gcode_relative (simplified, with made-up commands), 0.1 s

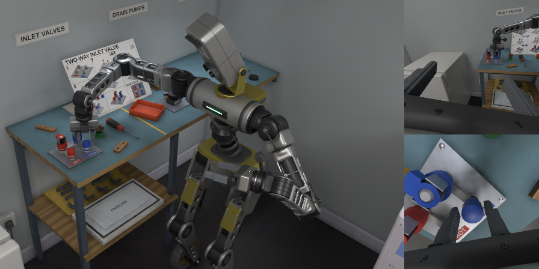R 385 -441 50, 0 0 -100, -81 59 0, 41. L 389 229 304, 28 -96 -7, -91 -25 -34, 110. Base. Camera 1265 823 1154, -66 -50 -57, -65 76 8

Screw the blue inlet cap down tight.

T1 G91 G1 X0.0 Y-0.5 Z0.0 A0.0 B0.0 C12.7 S40.8
